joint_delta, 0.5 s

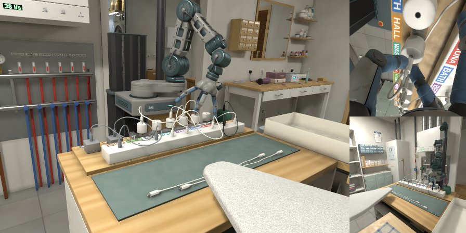R joints -63 38 6 139 18 54 48, 319 156 904, -22 -30 -93, 81 -59 0, 6, tips 0 -12 156, 100 0 154, 0 13 157, -100 0 154. Torso joints 587. Base. Camera 1179 -541 1180, -80 53 -28, 54 84 4

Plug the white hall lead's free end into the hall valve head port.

R501502520505490475509494t500523485i498500500m500464473r502500500 B500500500
